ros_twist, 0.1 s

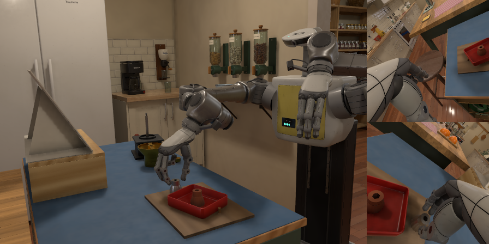R 781 -15 55, 0 0 -100, 96 -29 0, 33, tips 15 26 134, 26 75 135, 7 75 135, -11 44 71. L 560 273 211, 0 0 -100, -94 -35 0, 104, tips 9 10 133, 25 -112 135, 6 -113 135, -11 -113 131. Base. Camera 1326 688 390, -63 -76 -18, -77 64 -4

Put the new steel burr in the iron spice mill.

right_twist: {linear: {x: 0.001, y: 0.003, z: -0.010}, angular: {x: 0.00, y: 0.00, z: 0.00}}
right_gripper: {position: 0.033}
right_thumb: {thumb_x: 0.000, thumb_y: 0.000, thumb_z: 0.000}
right_index: {index_x: 0.000, index_y: 0.000, index_z: 0.000}
right_middle: {middle_x: 0.000, middle_y: 0.000, middle_z: 0.000}
right_ring: {ring_x: 0.000, ring_y: 0.000, ring_z: 0.000}
left_twist: {linear: {x: 0.000, y: 0.000, z: 0.000}, angular: {x: 0.00, y: 0.00, z: 0.00}}
left_gripper: {position: 0.104}
left_thumb: {thumb_x: 0.000, thumb_y: 0.000, thumb_z: 0.000}
left_index: {index_x: 0.000, index_y: 0.000, index_z: 0.000}
left_middle: {middle_x: 0.000, middle_y: 0.000, middle_z: 0.000}
left_ring: {ring_x: 0.000, ring_y: 0.000, ring_z: 0.000}
cmd_vel: {linear: {x: 0.000, y: 0.000}, angular: {z: 0.00}}
